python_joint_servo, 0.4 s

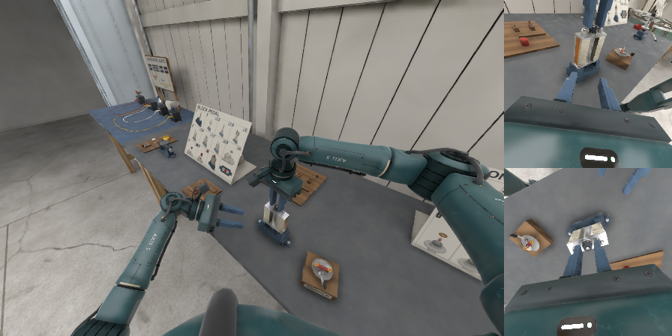R joints 81 38 -83 105 -97 93 -57, 443 -137 151, 0 0 -100, 84 54 0, 22. L joints 24 7 -18 83 -98 85 -75, 452 -20 91, -12 -93 -34, -99 14 -2, 40. Torso joints 447. Base. Camera 115 -13 549, 79 -11 -60, -14 -99 0
right.servo_j([1.410, 0.659, -1.444, 1.827, -1.687, 1.628, -0.990])
right.gripper.move(0.022)
left.servo_j([0.420, 0.116, -0.316, 1.444, -1.710, 1.489, -1.309])
left.gripper.move(0.040)
torso.move(0.447)
base.move(0.000, 0.000, 0.000)

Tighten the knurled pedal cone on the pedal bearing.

right.servo_j([1.415, 0.661, -1.450, 1.826, -1.682, 1.622, -1.319])
